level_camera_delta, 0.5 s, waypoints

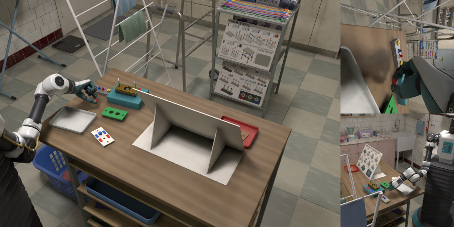R -355 951 1209, 65 76 -7, 11 -1 99, 4, tips 15 34 124, 16 61 125, 6 45 65, -10 41 57, -22 41 52. Base. Camera 993, 0 65 76, 100 1 0

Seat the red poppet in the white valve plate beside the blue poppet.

R527476420519538556496t500507498i501493498m500500500r500500501l500500500
